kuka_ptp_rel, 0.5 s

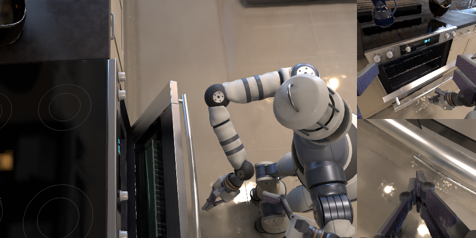R joints 112 0 62 112 35 67 100, 378 108 646, 51 32 -80, 54 -84 0, 0. L joints 18 78 -101 144 111 74 28, 304 245 1086, 83 -47 -29, -50 -87 -3, 120. Torso joints 355. Camera 527 446 2148, -4 -43 -90, -100 7 1

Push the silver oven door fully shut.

R: PTP_REL {A1 0.40, A2 0.31, A3 0.16, A4 -1.00, A5 0.65, A6 -1.16, A7 -0.98}
